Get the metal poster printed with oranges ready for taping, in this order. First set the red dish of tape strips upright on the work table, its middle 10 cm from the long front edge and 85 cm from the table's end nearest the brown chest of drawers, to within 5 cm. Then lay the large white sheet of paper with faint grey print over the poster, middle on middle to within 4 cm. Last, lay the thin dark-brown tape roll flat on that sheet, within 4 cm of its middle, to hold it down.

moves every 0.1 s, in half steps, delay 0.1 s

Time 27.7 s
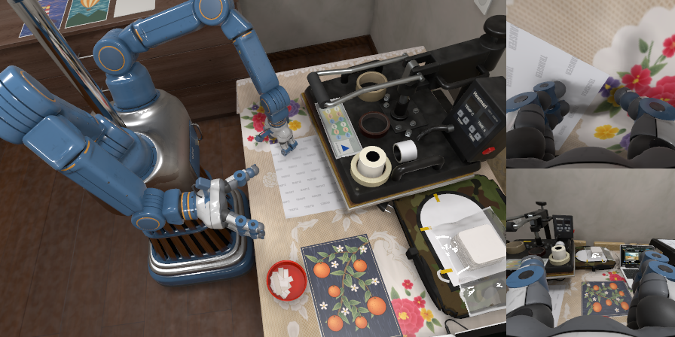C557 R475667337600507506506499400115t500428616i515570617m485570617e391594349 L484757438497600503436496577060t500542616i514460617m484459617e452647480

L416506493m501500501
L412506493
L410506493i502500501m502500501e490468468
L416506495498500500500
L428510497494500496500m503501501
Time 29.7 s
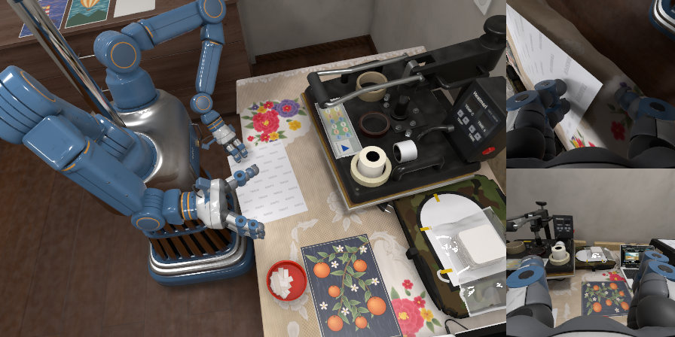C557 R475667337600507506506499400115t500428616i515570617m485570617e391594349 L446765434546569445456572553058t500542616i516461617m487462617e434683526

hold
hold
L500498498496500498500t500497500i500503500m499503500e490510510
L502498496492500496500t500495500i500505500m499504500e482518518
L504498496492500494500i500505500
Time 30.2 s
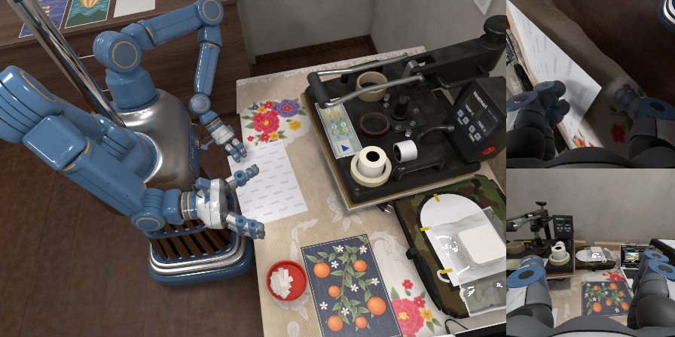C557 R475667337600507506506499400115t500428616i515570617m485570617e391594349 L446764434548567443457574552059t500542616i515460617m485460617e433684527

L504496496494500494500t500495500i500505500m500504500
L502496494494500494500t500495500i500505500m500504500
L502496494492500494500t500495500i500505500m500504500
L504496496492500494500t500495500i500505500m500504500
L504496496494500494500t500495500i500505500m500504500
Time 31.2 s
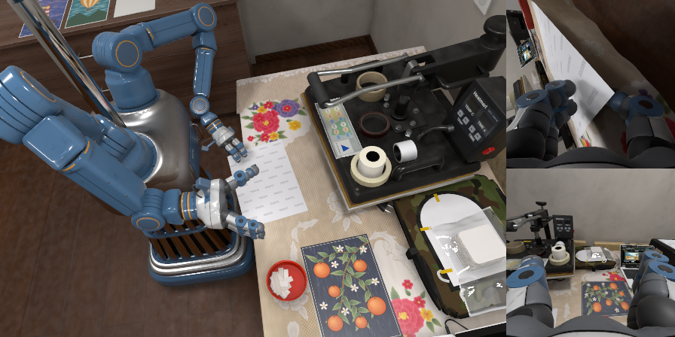C557 R475667337600507506506499400115t500428616i515570617m485570617e390594349 L448763431554554435466584541033t500528616i515473618m485471617e424693532

L502494496t500495500i500506500m500504500
L502494496t500495500i500506499m500504500
L502494498t500495500i500506499m500504500
L502492498t500495500i500506500m500504500
L500492498t500495500m500504500
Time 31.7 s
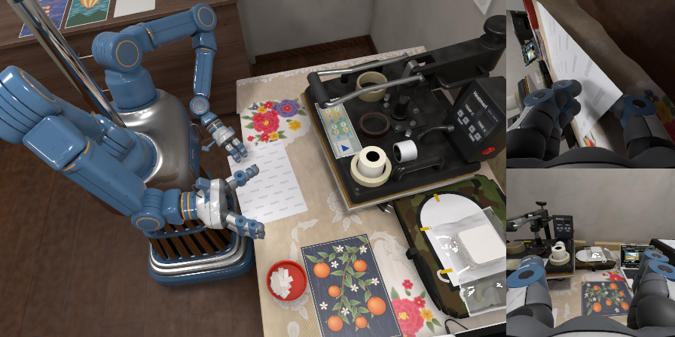C557 R475667337600507506506499400115t500428616i515570617m485570617e390594349 L449761431555552434467585540019t500520616i515481617m485477617e425693532

L500490498t500495500i500505500m500504500
L502490498t500495500i500507502m500504500
L504492498t500495500i500507502m500505500
L502490498t500495500i500508501m500505500e496498506
L502474498t500495500m500505500e500484508
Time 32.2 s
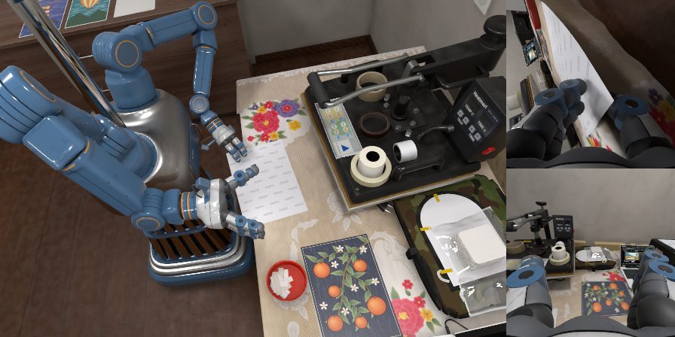C557 R475667337600507506506499400115t500428616i515570617m485570617e390594349 L449759430555552434467585540007t500514616i515487621m485482617e425692532

L504456498498500500500t500494500i500506498m500505500e508468502
L514452496490498502500t500494500i500505498m500506503e504468506
L526458492484494504500t500494500m500506503e494486510
L534466489480490506500t500495499m500508500e486510510
L538476487476490508500
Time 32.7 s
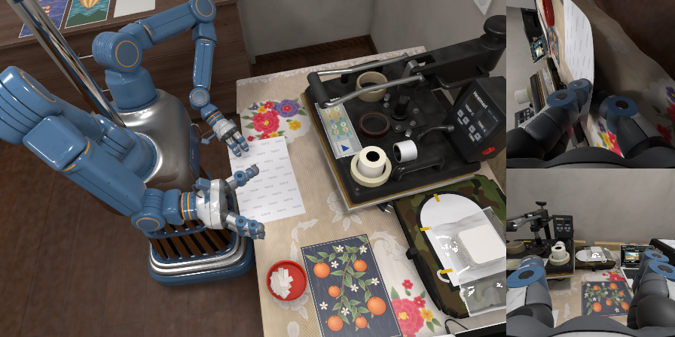C557 R475668337600507506506499400115t500428616i515570617m485570617e391594349 L453749429555549432465587534000t500508617i515493619m485486621e426686534

L540480487474490508500m500507497
L538480487476490506500i500499501
L522488492484492504500
hold
L500500500
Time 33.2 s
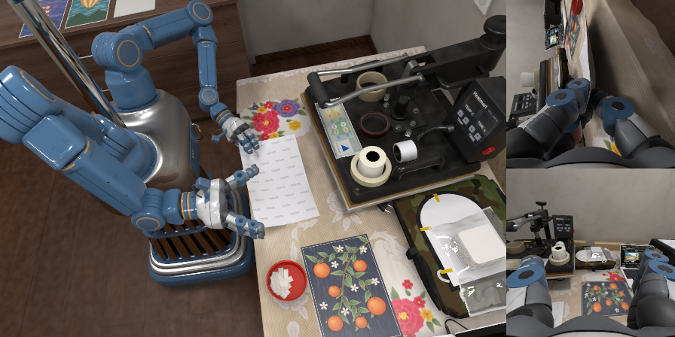C557 R475667337600507506506499400115t500428616i515570617m485570617e390594349 L462744426559537429457589511000t500507617i516492620m484492619e421694535

hold
Lt500496498i499501500m501500500
Lt500493496i499503499m500502499
L498500500t500490494i499505498m500505498
Li500506497
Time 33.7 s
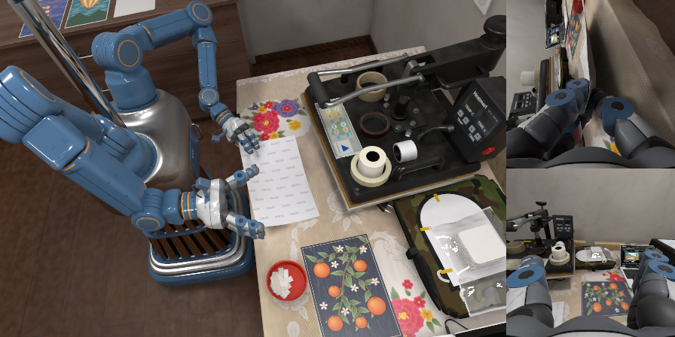C557 R475667337600507506506499400115t500428616i515570617m485570617e390594349 L462744426559537429457590511000t500506617i516492620m484492620e421694535

hold
hold
hold
hold
hold
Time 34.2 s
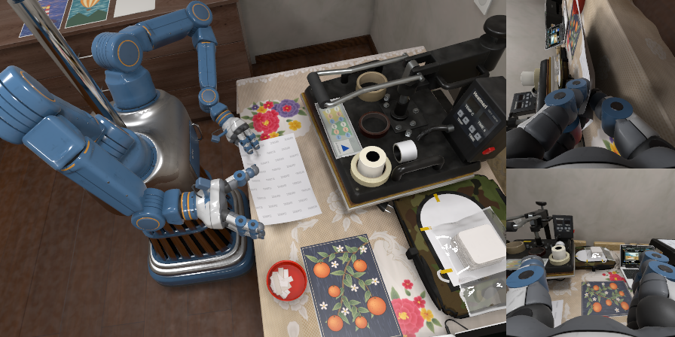C557 R475667337600507506506499400115t500428616i515570617m485570617e390594349 L462744426559537429457590511000t500505617i516491620m484492620e421694535

L504488488500502500500
L510478476498504498500
L516470468498504498500i499506497
L519464462498504498500
L521460458498504498500
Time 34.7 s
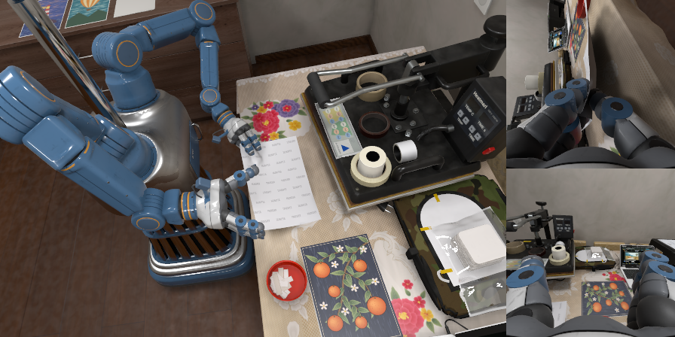C557 R475667337600507506506499400115t500428616i515570617m485570617e390594349 L465739420558536427458590511000t500505616i516491620m484492620e428690530

L519462460498504498500
L510478476
hold
L500498502
hold
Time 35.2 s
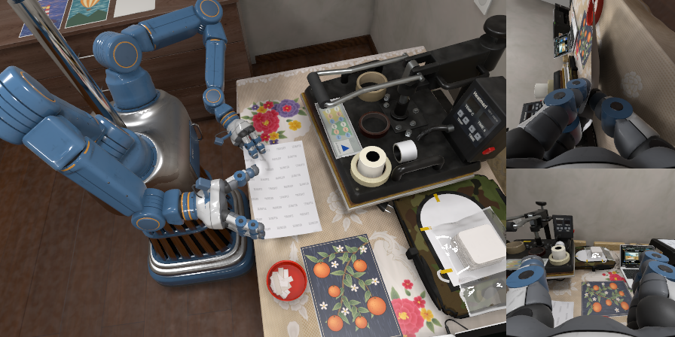C557 R475667337600507506506499400115t500428616i515570617m485570617e390594349 L468733413556535425459591511000t500505616i516491620m484492620e433686526

hold
hold
hold
hold
hold
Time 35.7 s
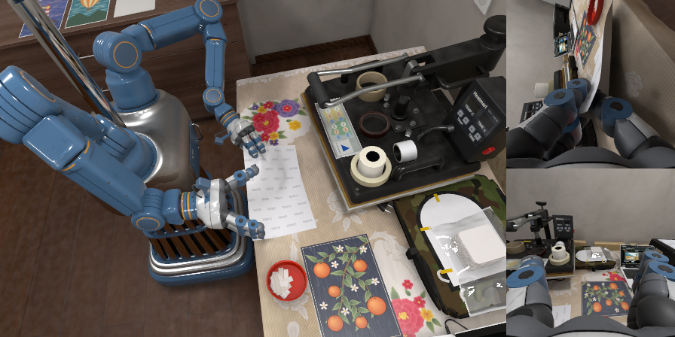C557 R475667337600507506506499400115t500428616i515570617m485570617e390594349 L468732413556535425459591511000t500505616i516491620m484492620e433686526

hold
L512510500500498502500
L526522502
L536530505498498504500
L542534507498496506500e496526494
L546536505500494506500e500524490
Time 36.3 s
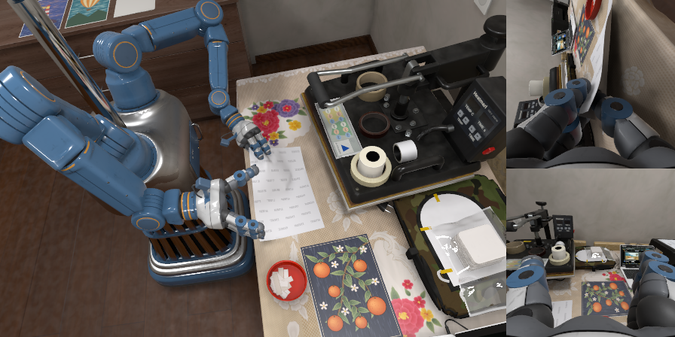C557 R475667337600507506506499400115t500428616i515570617m485570617e390594349 L473737414557535426457590510000t500505616i516491620m484492619e433688525

L544536505500496506500
L526522502
hold
hold
hold
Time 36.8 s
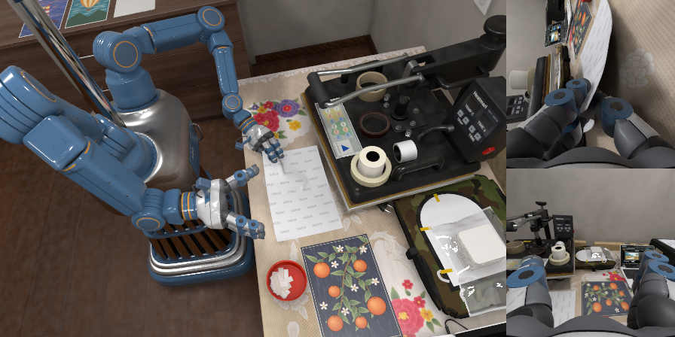C557 R475667337600507506506499400115t500428616i515570617m485570617e391594349 L482744415557537427454588509000t500505616i516491620m483492620e433693523

hold
hold
L512490500502494500500
L524478498502490500500
L536470497502486498500
L542466497504482498500
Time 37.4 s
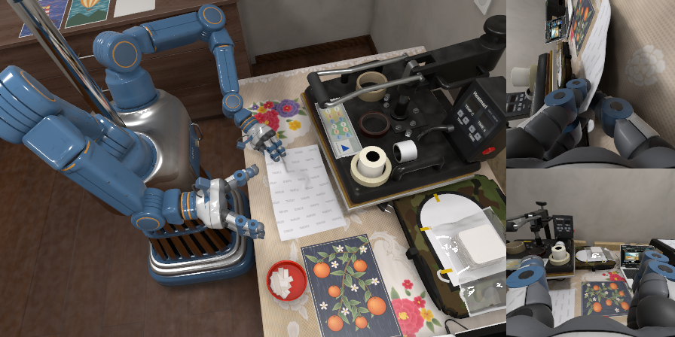C557 R475667337600507506506499400115t500428616i515570617m485570617e391594349 L485741415561538430453588507000t500505616i516491620m483492619e437689521

L544462497504482500500
L542464497504484500500
L526478498502490498500
hold
hold
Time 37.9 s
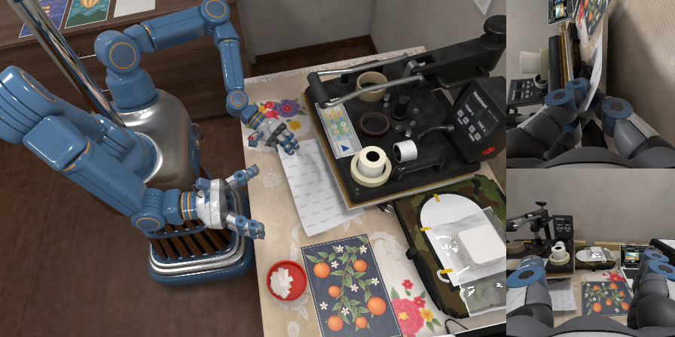C557 R475668337600507506506499400115t500428616i515570617m485570617e391594349 L495733414570539440454589504000t500505616i516491620m483492619e442681516

hold
hold
hold
L502500476e510508480
L507500450e523510458
L513502430500502500500e531508438
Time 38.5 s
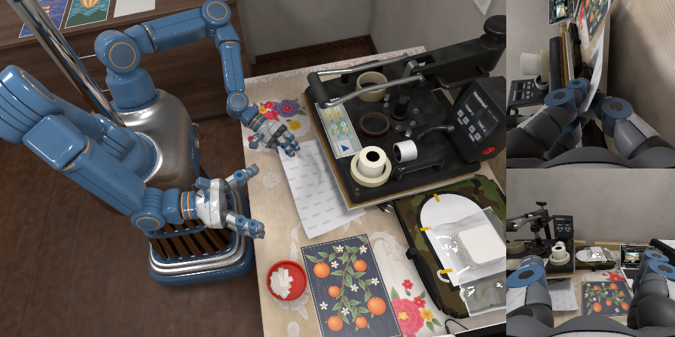C557 R475667337600507506506499400115t500428616i515570617m485570617e391594349 L495733410570539440454589503000t500505616i516491620m483492619e443682514

L515502418500504500500e533504426
L515504412502504500500e531506418
L517506412502506500500e525508418
L521510412502508500500e521506416
L525514414504510498500e517502416
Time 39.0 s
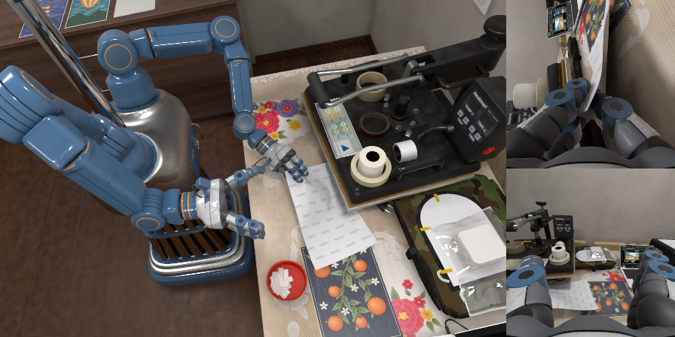C557 R475667337600507506506499400115t500428616i515570617m485570617e391594349 L501735384567539437454589507000t500505616i516491620m483492619e452684489

L527518414506514498500e511502418
L527520416506516498500
L525522420508516498500
L521524424512516498500
L515526430516516498500
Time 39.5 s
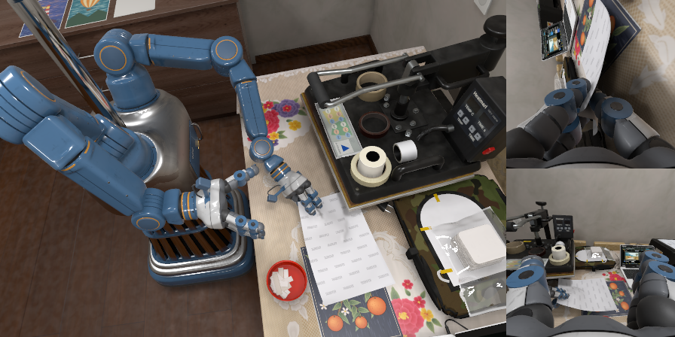C557 R475667337600507506506499400115t500428616i515570617m485570617e391594349 L508740364559543431457589518000t500505616i516491620m483492619e454684470

L511526438518516498500
L507524444520516498500
L503524450522514498500
L503526452522514498500
L503522454520514498500
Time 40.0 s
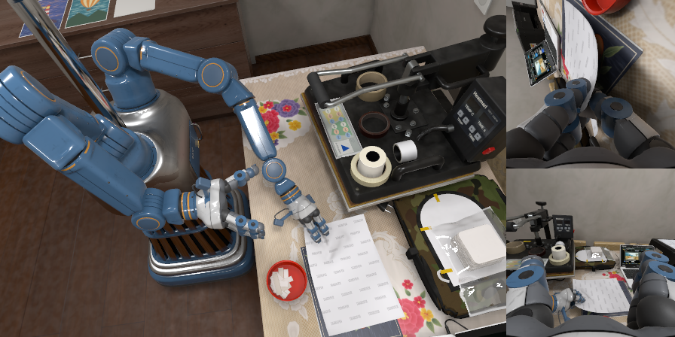C557 R475667337600507506506499400115t500428616i515570617m485570617e391594349 L510748347549555432463584540000t500505616i516491620m483492619e449678443

L500506470
hold
hold
L500500502
hold
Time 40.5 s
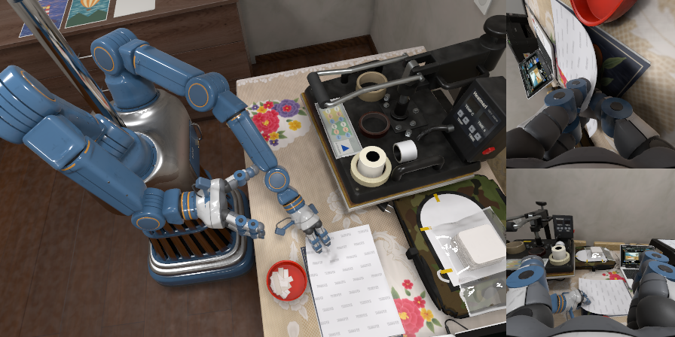C557 R475667337600507506506499400115t500428616i515570617m485570617e391594349 L511750342546559434466581548000t500505616i516491620m483492619e443678429

hold
hold
L500500492
L498500484
L498500486
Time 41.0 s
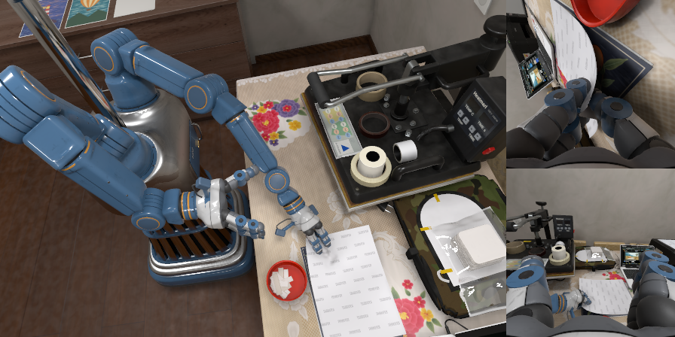C557 R475667337600507506506499400115t500428616i515570617m485570617e391594349 L510750340546559434466581548000t500505616i516491620m483492619e441679426

hold
hold
hold
hold
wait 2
L500498502
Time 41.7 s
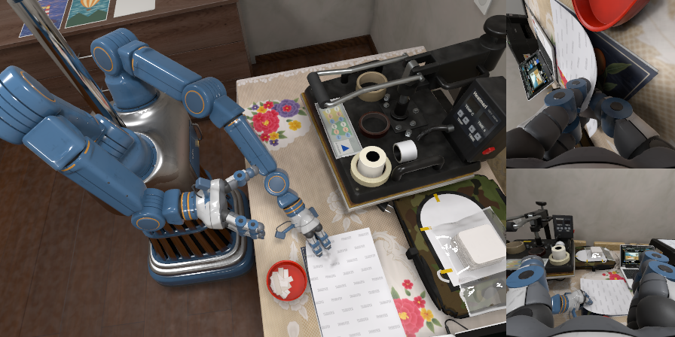C557 R475667337600507506506499400115t500428616i515570617m485570617e391594349 L511750340547559434466581548000t500505616i516491620m483492619e440680426

hold
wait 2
Lt500495496i499505498m501504498
Lt500504499i499498499m501497500
Lt500514500i499489498m501492498
Lt500518500i499486499m502485499
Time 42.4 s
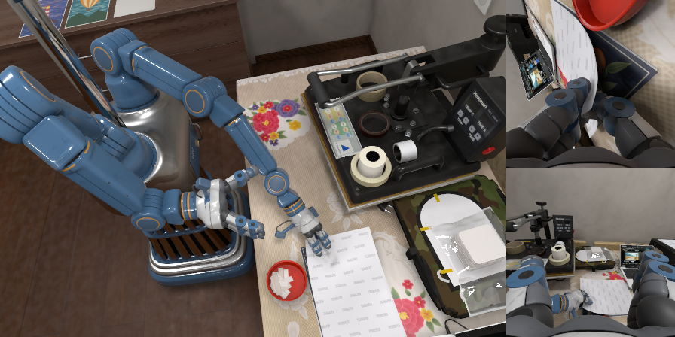C557 R475667337600507506506499400115t500428616i515570617m485570617e391594349 L511750340547559434466581548000t500508616i516491620m483492619e441679426

Lt500513499i499486498m501484498
Lt500511500i500487500m501488500
Lt500506500i500494499
Lm500497500
Lm500499500
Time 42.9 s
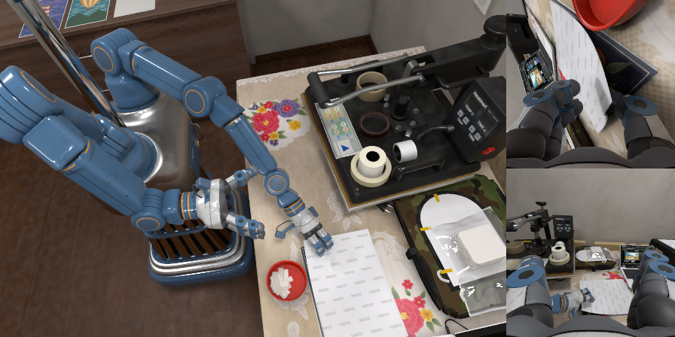C557 R475667337600507506506499400115t500428616i515570617m485570617e391594349 L511750340547559434466581548023t500524616i515478618m485478617e441679426

hold
L498506502506502502500
L498508504514502508500
L496504506518500512500
L486498520512498508500
L475498538
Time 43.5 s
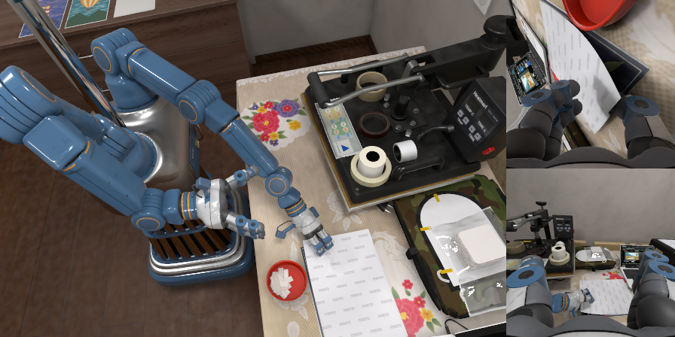C557 R475668336600507506506499400115t500428616i515570617m485570617e391594349 L510751341542568440462574556024t500524616i515478617m485478617e437675420

L469498544
L467492542
L465472541502502502500
L465450543504502502500
L469436546506500504500
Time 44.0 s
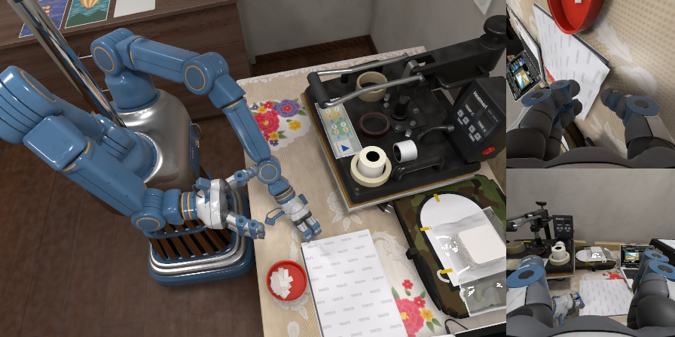C557 R475668337600507506506499400115t500428616i515570617m485570617e391594349 L502748352542568440461573556024t500524616i515478617m485478617e445662433

L471428544506500504500
L471426542506500504500
L471430538506500504500
L482456522504500504500
L496486508
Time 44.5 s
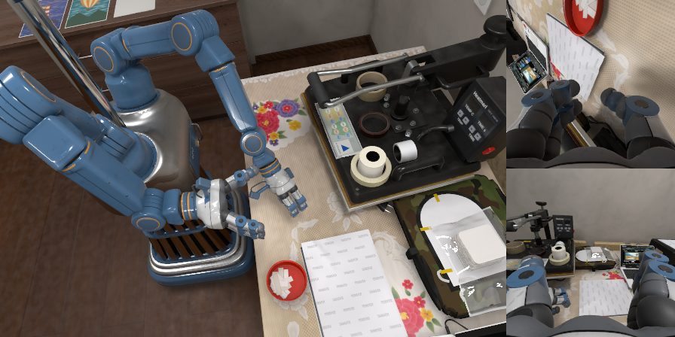C557 R475667337600507506506499400115t500428616i515570617m485570617e391594349 L493728364540573444459569560024t500524616i515478617m485478617e442634442

hold
hold
hold
R498498500
Rt500504500i500495500m500495500 L496498512500498500500
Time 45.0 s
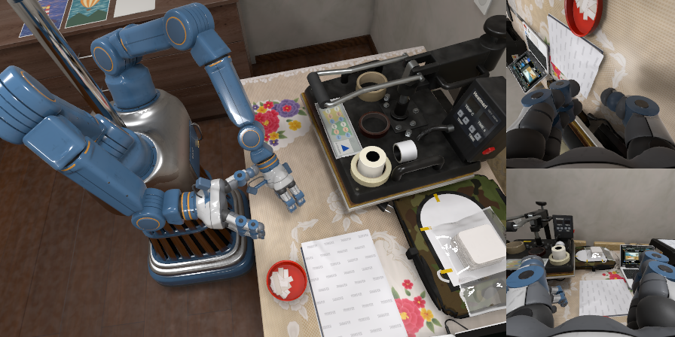C557 R475667337600507506506499400115t500428616i515570617m485570617e391594349 L493727364539573444458568560024t500524616i515478617m485478617e441634442

Rt500505500 L491498536498494500500
L485498562498490502500e519490568
Rt500504499i500496499m500496499 L479496584498486502500
Rt500502500i500499500m500499500 L475496594498486504500
Rt500509503i500493502m500493502 L475496594498486504500
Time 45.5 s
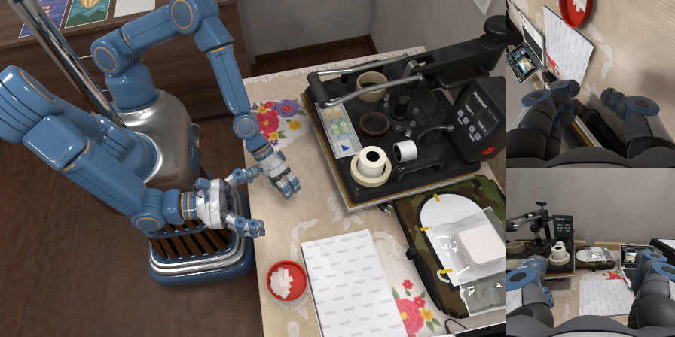C557 R475667337600507506506499400108t500434616i515565618m485565618e390594349 L490727377543573446453568556024t500524616i515478617m485478617e445632455

R504506510500498502500t500502501i500498501m500498501 L477496594498486502500
R512520530498492504500t500509502i500493502m500493502 L477498594498486502500
R521532550494486504500t500514501i500489501m500489501 L477498594498484504500
R529544566494484506500t500516501i500487501m500487501 L477498594498484504500e487490580
R533550575494482508500t500496499i500503499m500503499 L475496592498486504500e481490582
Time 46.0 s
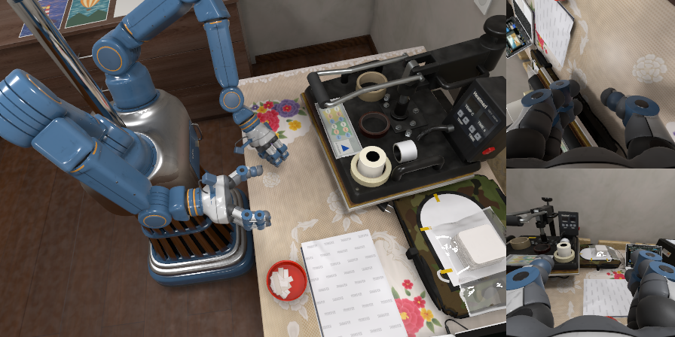C557 R478671343599509512512497401092t500443618i515558619m485558619e394596347 L483726404548573451444568547024t500524616i515478617m485478617e444628479

R533550578492480510500t500488497i500509498m500509498 L475496594498486504500e475490578
R533548578492480508500i500510498m500510498 L477496594498486502500e471490576
R533548576492480508500 L477498594498486502500e467490574
R533550577492480510500 L477498594498484504500e461490571
R533550576494480510500 L477496594498484504500e455490569
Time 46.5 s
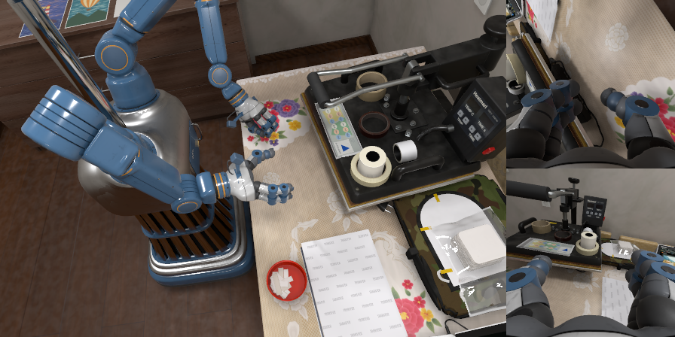C557 R487685364594518529531492405100t500438616i515561618m485561618e410603344 L476725430552573457436568537024t500524616i515478617m485478617e437625501

R533550576494480508500 L475496594498486504500e449488567
R533550574492480508500 L475498594498486504500e445488563
R537548575492480508500 L481498572500488502500e455492545
R541546575494480508500 L492498532e480496520
R549542571494482510500 L500500506e496498502
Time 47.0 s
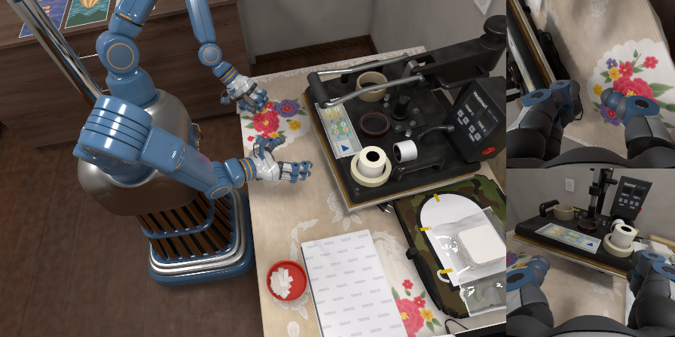C557 R499701388584529546551489415103t500437616i515562618m485562618e431615347 L470724455556574463429566526024t500524616i515478617m485478617e423622519

R559536565492482510500 L502500500500500500500
R569528559494484508500 L500500500
R577520551494486506500
R583514541494488506500
R590508533496488504500
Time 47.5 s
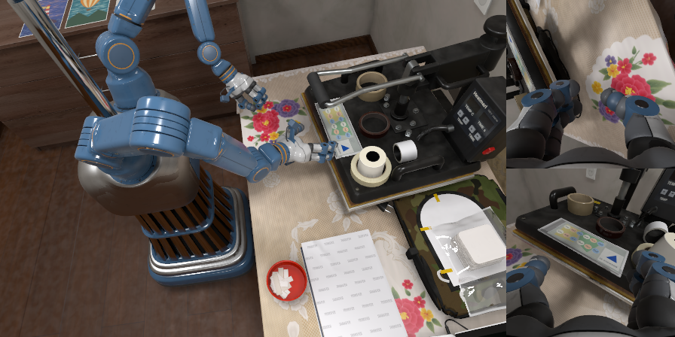C557 R515709403574538556564488424103t500437616i515562618m485562618e441622353 L470724455556574463430566526024t500524616i515478617m485478617e423622519

R570502523498492502500
R532500508498498502500
hold
hold
hold
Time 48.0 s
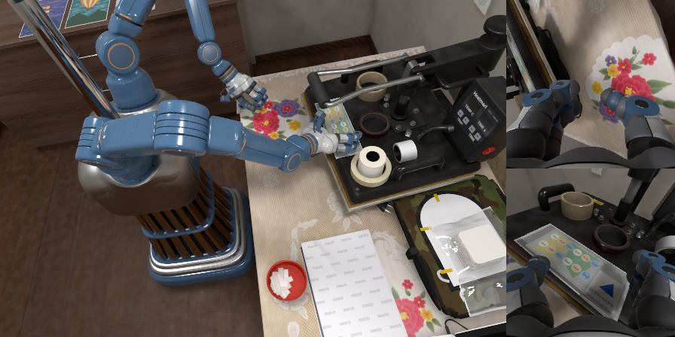C557 R530710409569541559569488428103t500437616i515562618m485562618e447628356 L470724455556574463429566526024t500524616i515478617m485478617e423622519

hold
R536504511
R570508521e532546512
R576512525
R570512521
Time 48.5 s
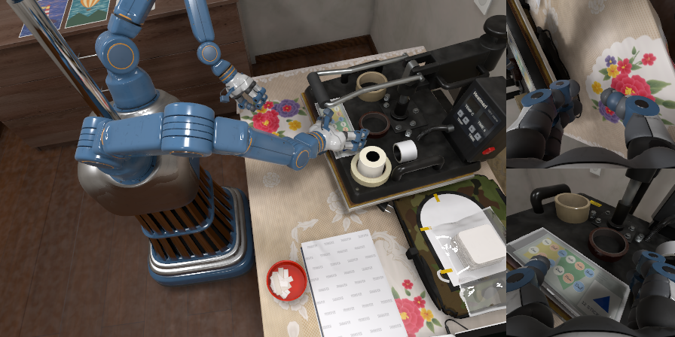C557 R540712412569541559569488428103t500437616i515562618m485562618e452636359 L470724455556574463429566526024t500524616i515478617m485478617e423622519

R560512519
R552512519
R546512517
R540510513
R524504508
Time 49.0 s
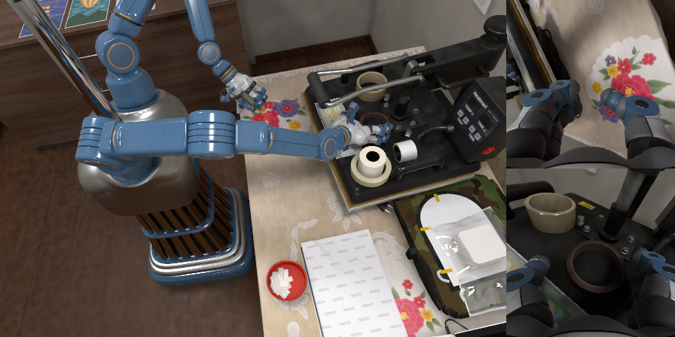C557 R554715417569541559569488428103t500437616i515562618m485562618e458646365 L470724455556574463429566526024t500524616i515478617m485478617e423622519

R508500502
hold
hold
Rt500503501i500498500m500498500
Rt500509501i500492500m500492500
Rt500512500i500489500m500489500
